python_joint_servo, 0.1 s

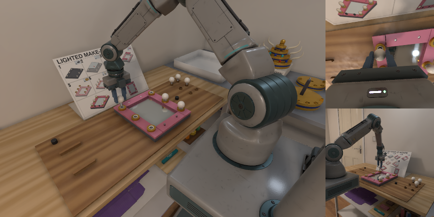R joints 24 50 38 96 -39 48 -143, 605 18 98, 0 0 -100, -12 -99 0, 34. Torso joints 540. Base. Camera 19 410 534, 52 -62 -59, -77 -64 0
arm.servo_j([0.420, 0.866, 0.655, 1.677, -0.674, 0.831, -2.489])
arm.gripper.move(0.034)
torso.move(0.540)
base.move(0.000, 0.000, 0.000)

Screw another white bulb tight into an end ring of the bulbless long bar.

arm.servo_j([0.421, 0.868, 0.653, 1.681, -0.676, 0.826, -2.487])
arm.gripper.move(0.031)
